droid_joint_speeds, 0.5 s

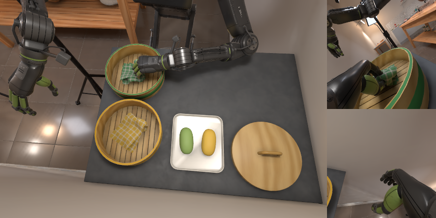R joints 103 32 -87 72 53 -76 62, 691 -242 241, 23 -8 -97, 90 -35 25, 70, tips 15 4 124, 21 89 125, 4 89 125, -12 90 121, -27 91 109. L joints 47 36 -57 111 86 -46 -27, 410 -29 42, 5 -44 -90, -15 88 -45, 0, tips 16 -44 121, 21 -58 125, 4 -57 124, -13 -54 121, -27 -56 109. Torso joints 382. Base. Camera 803 195 742, -31 -11 -94, -22 98 -4

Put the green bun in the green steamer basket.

[0.00, 0.00, 0.00, 0.00, 0.00, 0.00, 0.00, 0.27, 0.000, 0.000, 0.000, 0.000, 0.000, 0.000, 0.000, 0.000, 0.000, 0.000, 0.000, 0.000, 0.000, 0.000, 0.000, 0.00, 0.00, 0.00, 0.00, 0.00, 0.00, 0.00, 0.58, -0.003, 0.056, 0.010, 0.001, -0.044, 0.006, 0.000, -0.034, 0.003, 0.000, -0.037, 0.000, 0.000, -0.037, -0.001, 0.000, 0.000, 0.000, 0.000]
